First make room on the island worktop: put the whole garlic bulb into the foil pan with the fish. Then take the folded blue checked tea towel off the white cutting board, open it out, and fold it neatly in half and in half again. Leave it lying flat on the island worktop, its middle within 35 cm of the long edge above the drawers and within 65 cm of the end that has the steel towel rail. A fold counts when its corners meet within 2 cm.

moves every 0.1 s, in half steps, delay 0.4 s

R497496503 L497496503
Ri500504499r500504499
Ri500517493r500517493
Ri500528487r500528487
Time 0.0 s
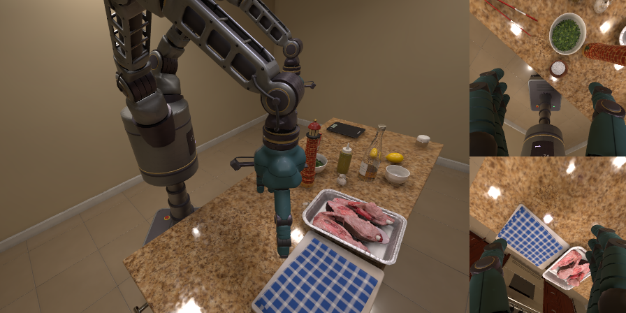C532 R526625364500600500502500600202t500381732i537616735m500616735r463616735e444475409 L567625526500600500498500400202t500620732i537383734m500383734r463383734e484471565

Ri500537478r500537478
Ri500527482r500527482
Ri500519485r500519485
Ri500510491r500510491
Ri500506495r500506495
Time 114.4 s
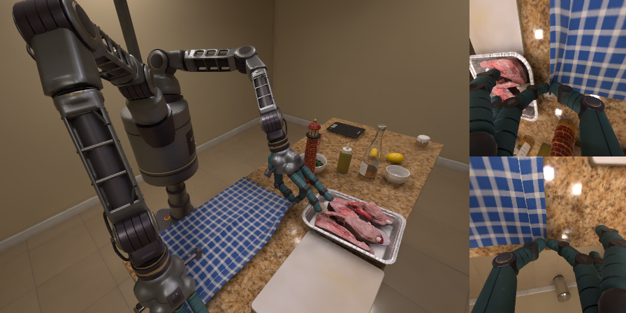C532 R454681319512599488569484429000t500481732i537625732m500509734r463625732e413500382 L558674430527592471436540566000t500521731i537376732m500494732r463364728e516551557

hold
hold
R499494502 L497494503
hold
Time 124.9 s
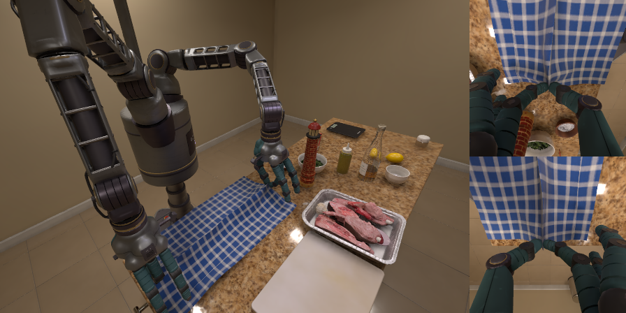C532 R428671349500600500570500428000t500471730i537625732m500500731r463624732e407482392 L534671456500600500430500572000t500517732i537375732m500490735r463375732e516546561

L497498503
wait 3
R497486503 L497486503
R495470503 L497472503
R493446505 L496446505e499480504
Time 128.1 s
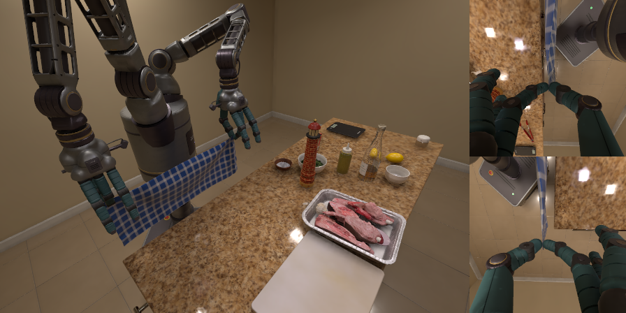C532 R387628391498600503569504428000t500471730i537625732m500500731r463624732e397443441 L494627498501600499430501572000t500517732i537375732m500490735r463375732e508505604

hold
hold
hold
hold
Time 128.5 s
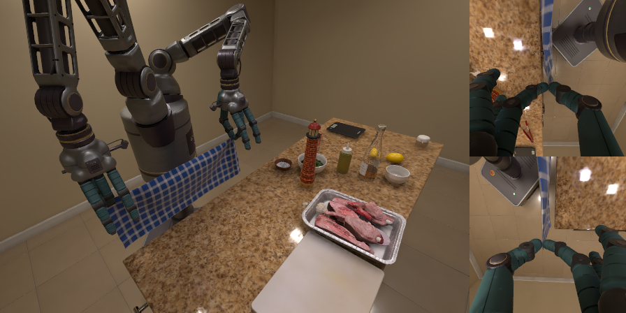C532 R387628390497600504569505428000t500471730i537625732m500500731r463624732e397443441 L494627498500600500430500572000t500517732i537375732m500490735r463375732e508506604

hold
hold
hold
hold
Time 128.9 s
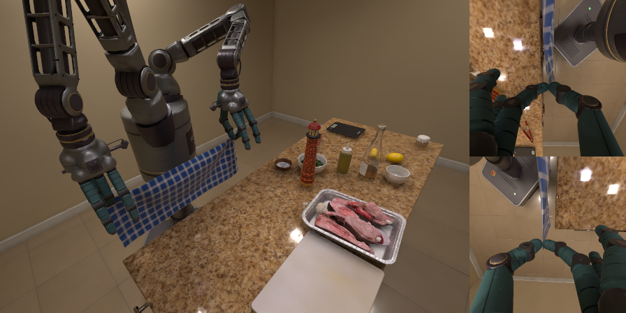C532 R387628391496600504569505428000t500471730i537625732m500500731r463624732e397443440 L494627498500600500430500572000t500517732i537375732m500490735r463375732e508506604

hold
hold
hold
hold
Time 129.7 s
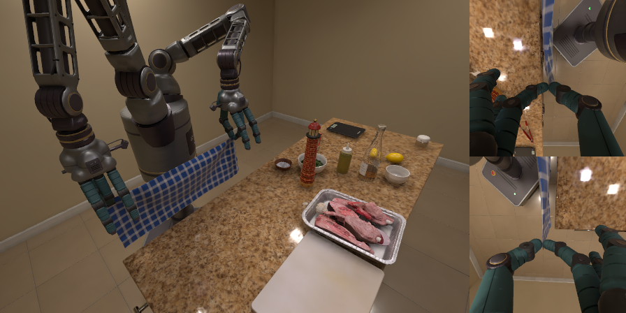C532 R387628391496600504569505428000t500471730i537625732m500500731r463624732e397443440 L494627498500600500430500572000t500517732i537375732m500490735r463375732e508506604

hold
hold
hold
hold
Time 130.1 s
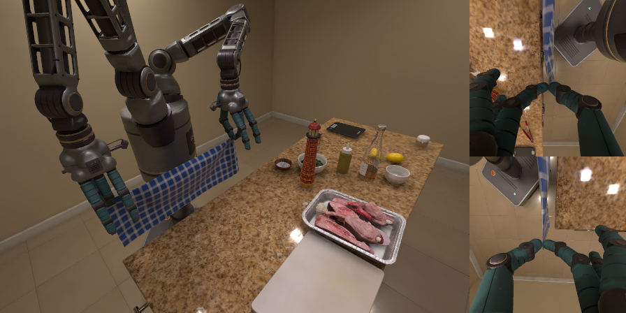C532 R387628391496600504569505428000t500471730i537625732m500500731r463624732e397443440 L494627498500600500430500572000t500517732i537375732m500490735r463375732e508506604

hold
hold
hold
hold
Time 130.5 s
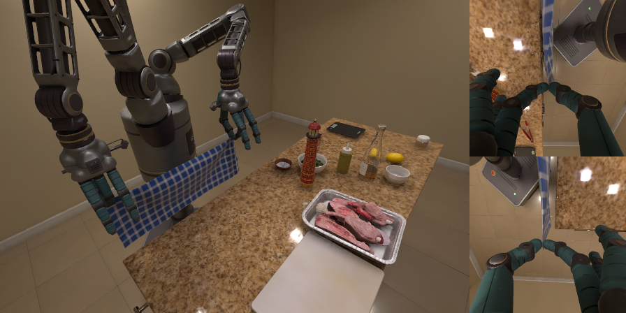C532 R387628391496600504569505428000t500471730i537625732m500500731r463624732e397443440 L494627498500600500430500572000t500517732i537375732m500490735r463375732e508506604

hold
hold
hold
R497498503 L497498503
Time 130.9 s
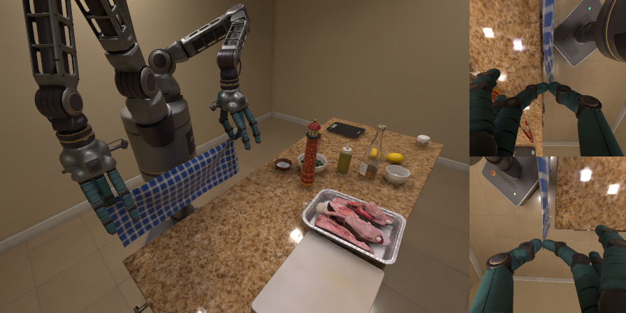C532 R387628391496600504569505428000t500471730i537625732m500500731r463624732e397443440 L494627498500600500430500572000t500517732i537375732m500490735r463375732e508506604

R497508503 L497506503
R497518503 L497518503e509520495
R499536502 L497538500e513530490
R500550500 L500552500e514532486
R503558497 L503560497e517540483
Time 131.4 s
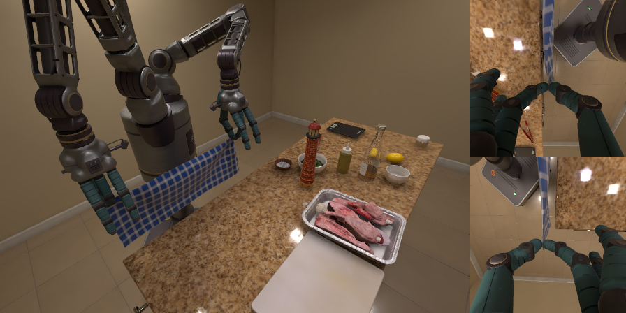C532 R387628391496600504569505428000t500471730i537625732m500500731r463624732e397443440 L494627498500600500430500572000t500517732i537375732m500490735r463375732e508506604

R509556489 L510556490e518544478
R523546478 L524548476
R537534463494500498500 L537536463
R546524452491500495500 L546526455
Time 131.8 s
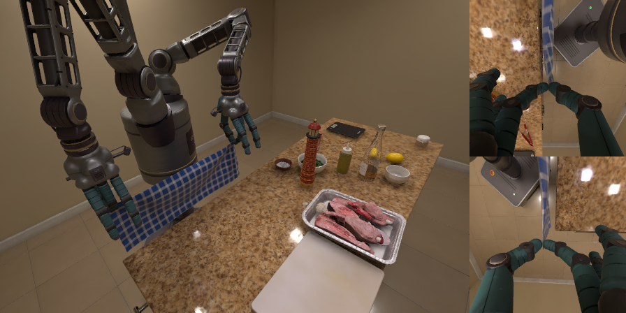C532 R387636391496600504569506428000t500471730i537625732m500500731r463624732e395447432 L494635498500600500430500572000t500517732i537375732m500490735r463375732e511511602

R549522449492498494500 L550522448497500497500
R551526446492500494500 L552524445495500493500e510534459
R554532443494500495500 L554530443492500491500e510540462
R555536444495500493500 L555534444489500488500e508536468
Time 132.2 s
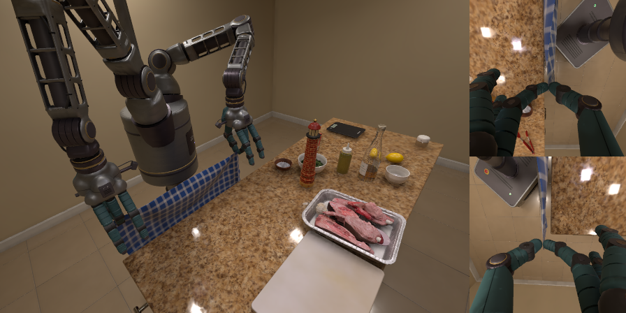C532 R392647385497600504569505428000t500471730i537625732m500500731r463624732e395455420 L499647493499600501430499572000t500517732i537375732m500490735r463375732e514519596

R556538443494500495500 L556536443489500488500e506534467
R555540444494500495500 L555538444489500488500e505536465
R556538443494498495500 L556538443487500487500e504536467
R555538441494498495500 L556536443487500487500e504540467
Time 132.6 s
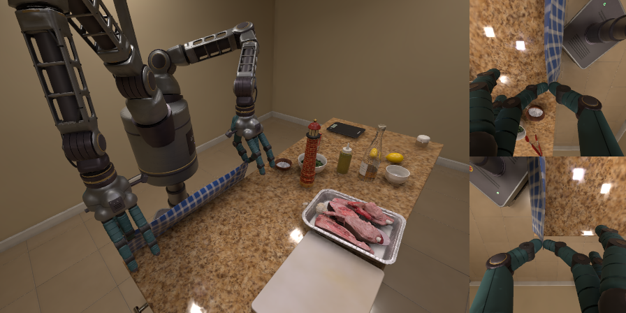C532 R404653373500600500569500428000t500471730i537625732m500500731r463624732e397461411 L511653481501600499430501572000t500517732i537375732m500490735r463375732e516527586

R554538443492500494500 L554534443489500488500
R550538448 L551534449487500487500
R545538454492500494500 L545536454486500489500
R534534464491500495500 L536532465486500489500
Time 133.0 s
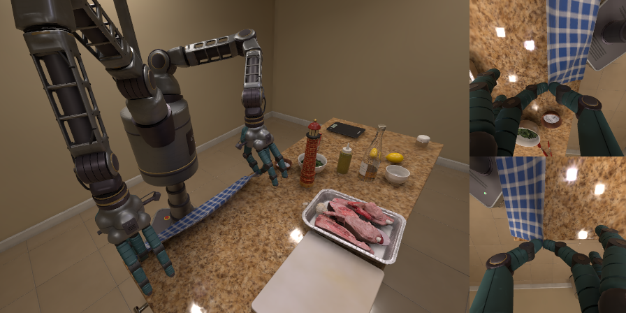C532 R416663360503600498569497428000t500472730i537625732m500500731r463624732e402471401 L524663468507600493431509571000t500517732i537375732m500490735r463375732e517535578

R526532474491500495500 L527530473487500487500
R521530481494500495500 L521526481487500487500e501526496
R517526483494500495500 L517524483489500488500e501530496
R511522486494500495500 L513520487491500492500
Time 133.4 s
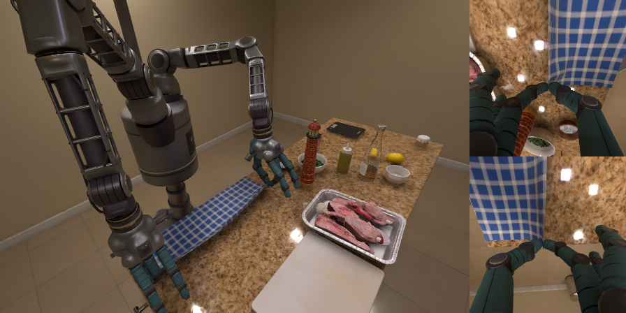C532 R428672348505600495569493428000t500472730i537625732m500500731r463624732e407482392 L535672456512598487432518571000t500517732i537375732m500490735r463375732e518542571

R509514489 L510514490492500494500
R503506497
L499498502
hold
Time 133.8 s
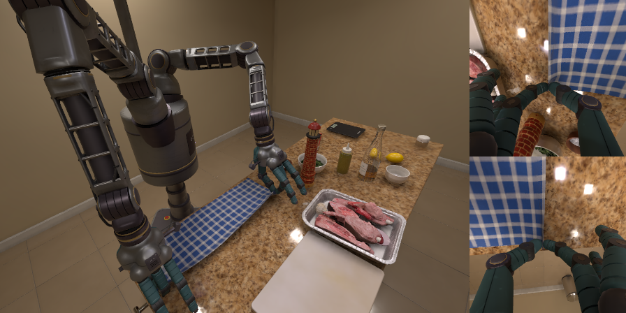C532 R433680343508599492569489428000t500472730i537625732m500500731r463624732e410489387 L541679451519596481433527569000t500517732i537375732m500490735r463375732e518548569

R497496503498500499500 L497496503498500499500
hold
hold
hold
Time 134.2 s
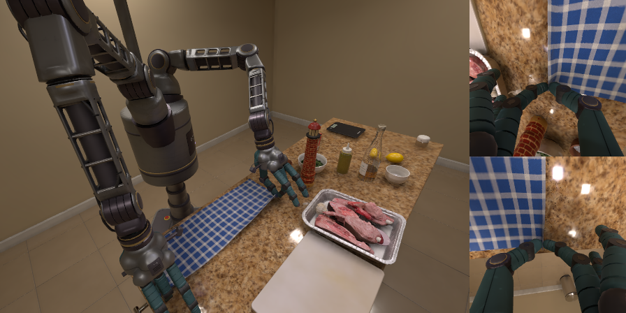C532 R435682341509599490569487429000t500472730i537625732m500500731r463624732e410492386 L542681449522595478434531568000t500517732i537375732m500490735r463375732e518550570

hold
L499494502
hold
hold
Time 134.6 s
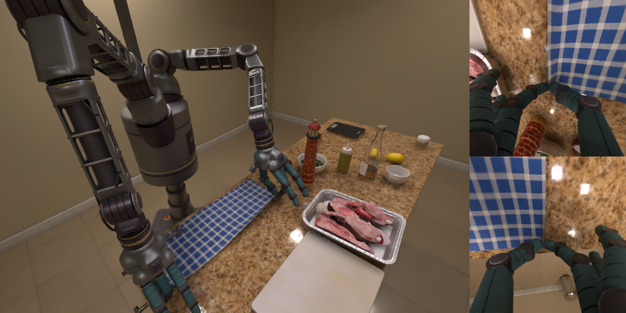C532 R435683341510599490569486429000t500472730i537625732m500500731r463624732e410492386 L542681449522595477434532568000t500517732i537375732m500490735r463375732e518550570

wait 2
R500494500t500512496i500503498m500485492r500504499 L500496500t500485493i500497498m500523488r500496498
R501494498t500504499i500519490m500504499r500518491 L503496497t500498497i500481490m500505494r500481490
R504494495t500495501i500532481m500526503r500528484 L504494495t500514499i500477487m500484498r500472484
R504492495t500492501i500528482m500532503r500522487 L505492494t500519500i500471482m500477500r500468479
R503480497t500490502i500520485m500530503r500521485 L503482497t500520501i500477483m500475502r500477483
R501466498t500494501i500512490m500515501r500515488 L500468500t500511501i500484487m500487502
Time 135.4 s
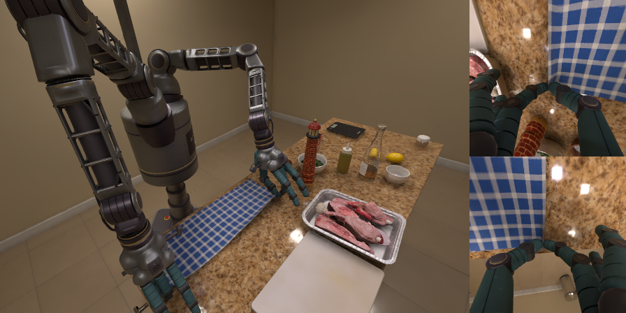C532 R435682341510599490569486429000t500472730i537625732m500500731r463625732e410492386 L542681449522595477434532568000t500517732i537375732m500490735r463375732e518550570

R497452503m500505501 L497450503i500492493
R494446508i500503497 L495444506e499474504
R493454505 L493452505e499482504
R496470502 L495470506e500494497
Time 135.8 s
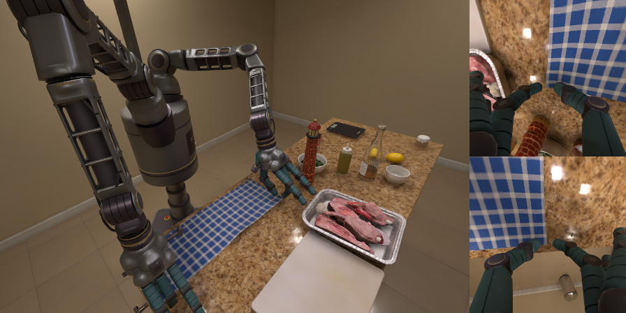C532 R436681340510599490569486429035t500466731i537657713m500529734r463653716e410491387 L544680447522595477434532568034t500532731i537344714m500470734r463341711e518549569

R497488503 L497486503
R500494500 L499494502
hold
hold
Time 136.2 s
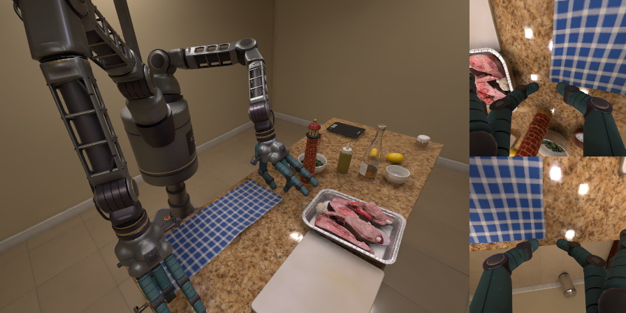C532 R436671340510599489569485429043t500463732i537664707m500534735r463664707e408483392 L543670448522595477434532568043t500537732i537336706m500466735r463336707e518543571

hold
R497496503 L497496503
R498496506500498500500 L497496500500498500500
R499496514502494501500 L493496497500496503500
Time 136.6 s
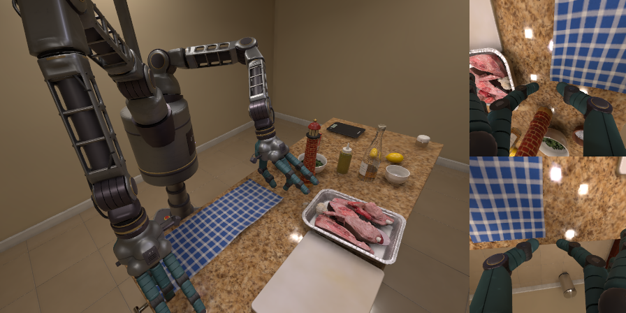C532 R436670340510599490569486429042t500463732i537664706m500534735r463664707e408482392 L543668448522595477434532568043t500537732i537336706m500466735r463336707e518542571

R497496529500486503500 L486494492500494503500
R498494547501476506500 L481494485501488506500
R497494562502470507500 L475492480502484507500
R498494573504466508500 L470492476501482508500
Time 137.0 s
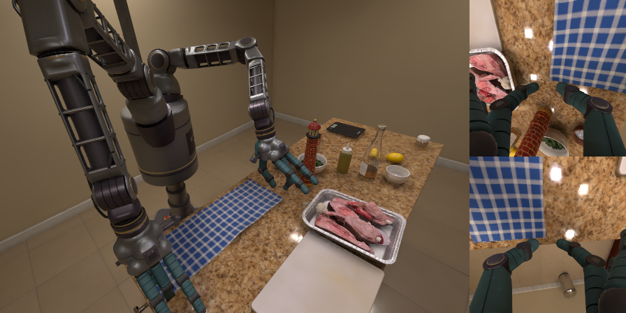C532 R436670340510599490569486429042t500463732i537664706m500534735r463664707e408482392 L543668448522595477434532568043t500537732i537336706m500466735r463336707e518542571

R495494576504462508500 L469490475501480508500
R497492577504462508500 L467490474501480508500
R497494577505462509500 L470490473502480507500e489512456
R499494578505462509500 L467492474501480508500e491518454
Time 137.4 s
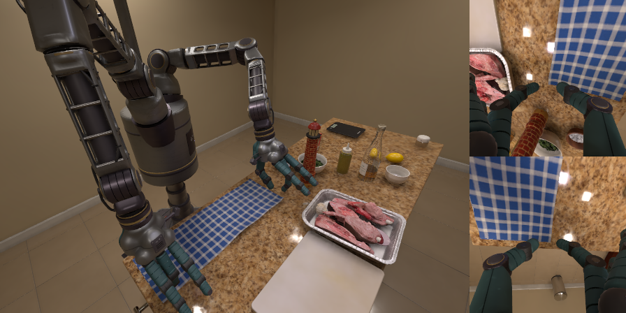C532 R436669349508599492580489441042t500463732i537664706m500534735r463664707e410479394 L540668445519596480427528562043t500537732i537336706m500466735r463336707e517543566

R500496577507462508500 L469494475502478510500
R502494574505462507500e527494508 L468492469501476508500
R504500572505462507500e528502510 L464500468502470510500
R507500567505464504500e535502510 L464498466502466510500
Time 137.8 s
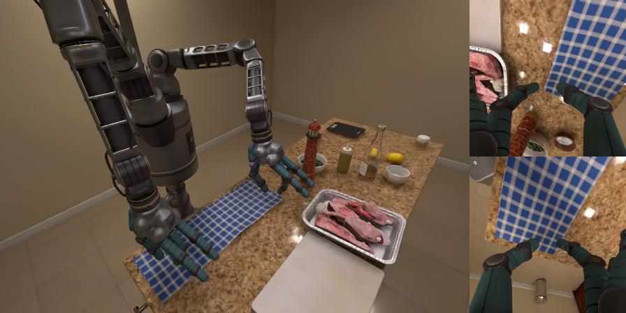C532 R435669365504600496594495466042t500463732i537664706m500534735r463664707e414475399 L533667439516597484416522550043t500537732i537336706m500466735r463336707e515543558

R510502564505466504500e539504509 L465496464502464510500
R510504562505466504500e542506508 L466498465502464507500
R508504560505466504500e545506511 L466500465502464507500
R511502560503468503500e547506512 L466500465502464507500
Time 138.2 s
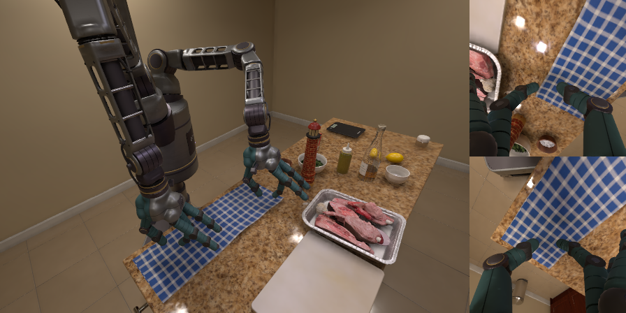C532 R436669381500600499600500495042t500463732i537664706m500534735r463664707e421473402 L527667432511599489407514533043t500537732i537336706m500466735r463336707e513546549

R511502560503468503500e550506514 L466498465502464507500
R512502558503466503500 L464498466503464505500
R511504560503466503500 L465500467505464507500
R510504562503468503500 L465500464506464505500
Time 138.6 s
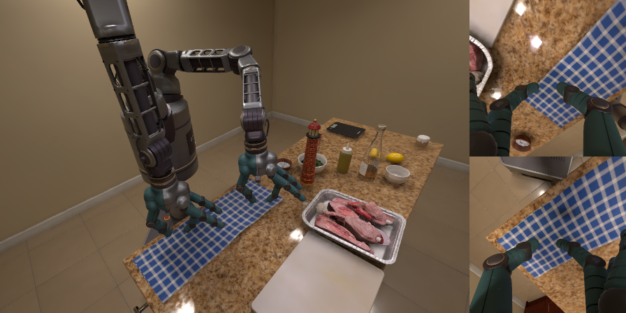C532 R438670394499600502598501522042t500463732i537664706m500534735r463664707e430472406 L519667425506600494400506505043t500537732i537336706m500466735r463336707e508548537

R514504560503470503500 L462502464505462504500
R521506560503472503500 L453506460503462503500
R529510559503476503500e542512515 L443514456504464501500e454528440
R538514558503482503500e566524530 L432520453503466500500
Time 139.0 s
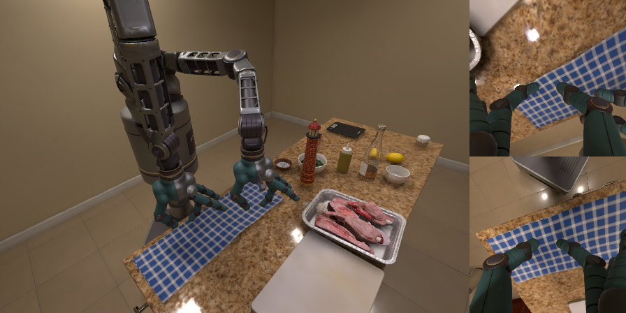C532 R441671406497600503589501546042t500463732i537664706m500534735r463664707e442473411 L512668417500600500403500477043t500537732i537336706m500466735r463336707e502550525

R547516563504484501500 L425526453501468498500
R546514555502490501500 L433524459500474497500
R536510539503494500500 L448518469500480497500
R521506525 L464510478498488499500
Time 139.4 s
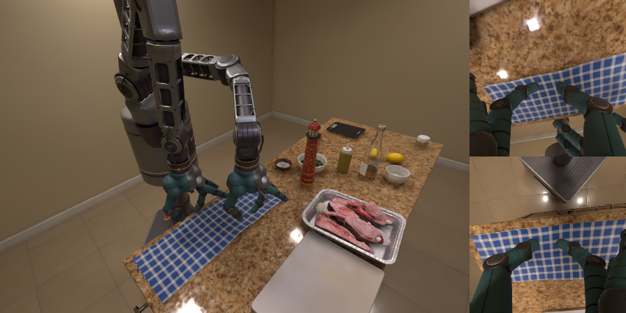C532 R445673417495600504578501562042t500463732i537664706m500534735r463664707e455475418 L503670408496600504414498450043t500537732i537336706m500466735r463336707e493554512

R508502512501498498500 L479502488
R502500507 L490500500497500500500
hold
hold
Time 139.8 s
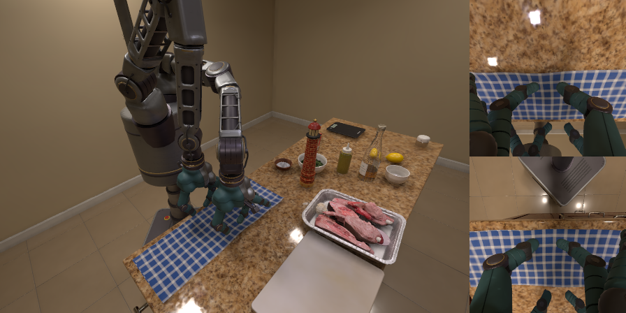C532 R454677428494600506572501569042t500463732i537664706m500534735r463664707e469479427 L489676399495600506426501432043t500537732i537336706m500466735r463336707e483558501

hold
R499508504 L499506502
R499520507 L499520502
R501530508 L497532500e485536490
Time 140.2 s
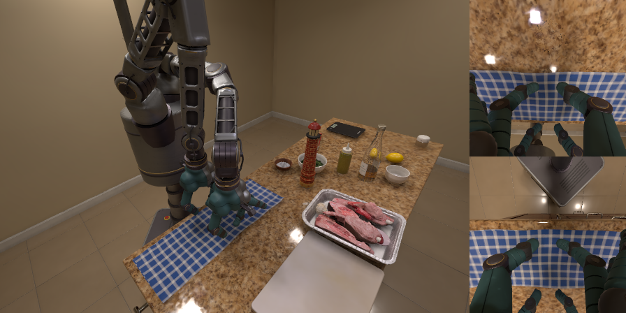C532 R456677430494600506572500570042t500463732i537664706m500534735r463664707e470479427 L487677397495600506428500430043t500537732i537336706m500466735r463336707e482558500

R502532507 L497534500
R499526504 L499526502
R497516503 L496516502
L497504503
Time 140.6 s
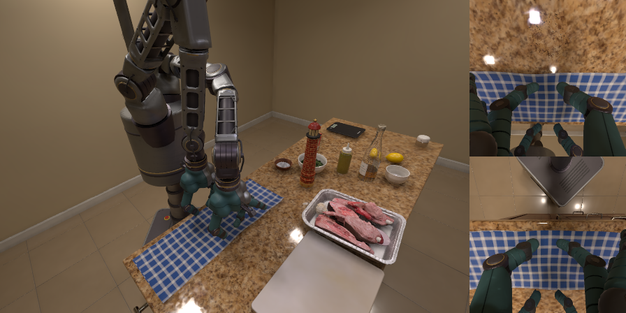C532 R456680430494600506572500570042t500463732i537664706m500534735r463664707e473482427 L487679397495600505428500431043t500537732i537336706m500466735r463336707e481560500

hold
Rt500500501
hold
hold
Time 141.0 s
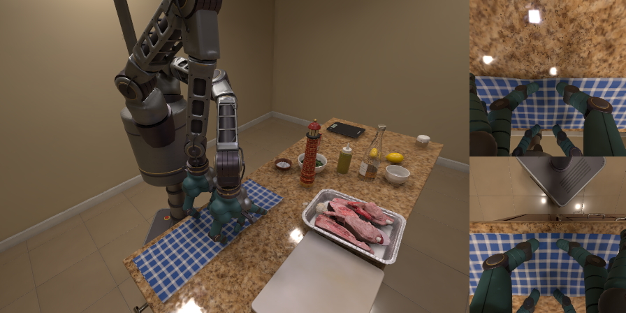C532 R456685431494600506572500569042t500464731i537664706m500534734r463664707e479488428 L487685397494600505428500431042t500536732i537336706m500466735r463336707e480564499

Rt500499500m500496500 Lt500496501m500506500
hold
Rm500495500 Lm500506500
Rm500496501 Lt500495500m500506500
Rt500498501m500496501 Lt500495500m500506500
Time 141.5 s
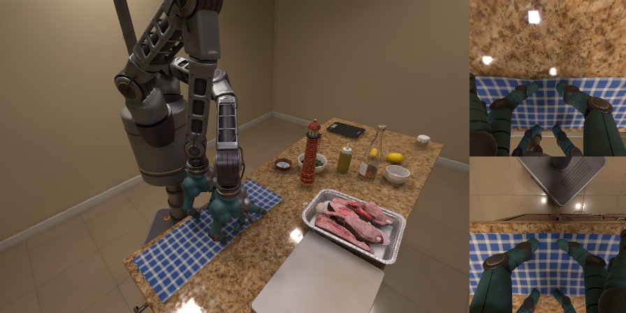C532 R456685431494600506572501570041t500464731i537664706m500533734r463664707e479488429 L487685397494600505428499431042t500536731i537336706m500466735r463336707e480564499

Rm500496501 Lt500495500m500506500
Rm500496501 Lt500495500m500506500
Rm500496500 Lt500495500m500506499
Rm500496500 Lt500495500m500506499
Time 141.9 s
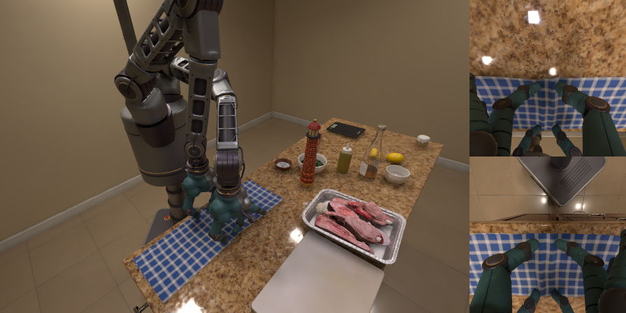C532 R456685431494600506572501570037t500464731i537664706m500529734r463664707e479488429 L487685397494600504428499431032t500533732i537336706m500472735r463336707e480564499

Rm500496501 Lt500495500m500506499
Rm500496501 Lt500496500m500505500
Rm500496501 Lt500496500m500505500
Rm500496500 Lt500496500m500505500
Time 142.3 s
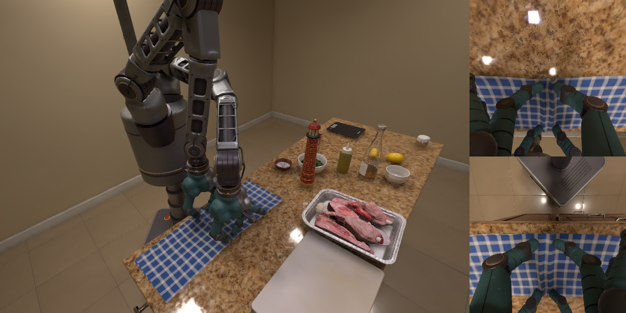C532 R456685431494600506572500570032t500463731i537664706m500524734r463664707e479488429 L487685397494600504428499431020t500527732i537336706m500479735r463336707e480564499

Rm500496500 Lt500496501m500505500
Rm500496501 Lt500496501m500505500
Rm500496501 Lt500496501m500506500
Rm500496501 Lt500495500m500506499
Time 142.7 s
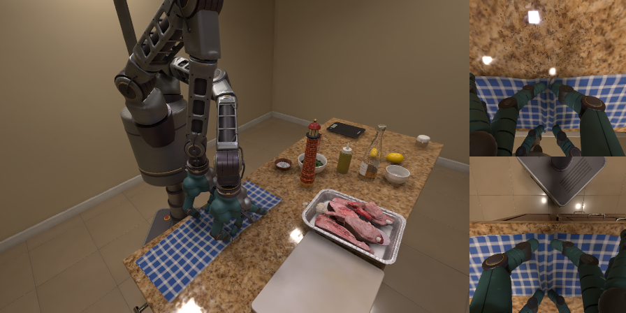C532 R456685431494600506572501570027t500463731i537664706m500518734r463664707e479488429 L487685397494600505428499431010t500523731i537336706m500484735r463336707e480564499

Rm500496501 Lt500499500m500506499
Rm500496501 Lt500493497i500503503m500511495r500503502
Rm500496500 Lt500487494i500510508m500521490r500509508
Rt500499501m500499500 Lt500481492i500510508m500528486r500510508
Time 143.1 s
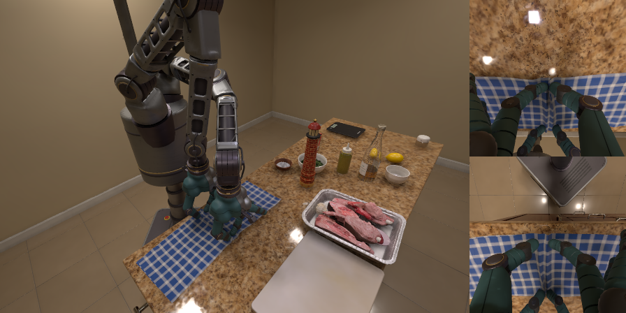C532 R456685431493600506572501570022t500463731i537664706m500513734r463664707e479488429 L487685397494600505428499431001t500518732i537336706m500489735r463336707e480564499

Rt500506499i500496504m500491496r500498502 Li500510508m500528486r500510508
Rt500513497i500490508m500483491r500493506 Li500510507r500510508
Rt500517495i500490508m500477488r500489509 Li500510507r500511507
Ri500490508r500489509 Li500511507r500511507
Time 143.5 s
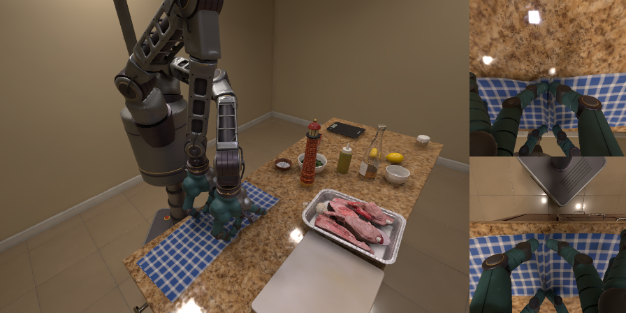C532 R456685431494600506572501570016t500463731i537664706m500507734r463664707e479488429 L487685397494600505428499431000t500518732i537339709m500490735r463339709e480564499

Ri500490507m500484492r500490508 Li500511507r500511507
Rt500512497i500490507r500490507 Li500511506r500511506
Ri500489507r500489507 Li500511506r500511506
Ri500489507r500491506 Li500511506r500508504
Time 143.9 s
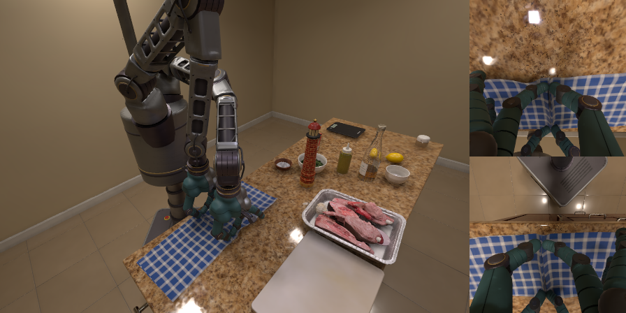C532 R456685431493600505572501570000t500470729i537656713m500498729r463658712e480489429 L487685397495600505428499431000t500517732i537352719m500490735r463352720e480564499

Ri500489506m500484492r500490506 Li500510505r500508504
Rt500513496i500489506r500491505
Ri500489506m500483492r500494503 Lr500505502
Ri500490505r500495502
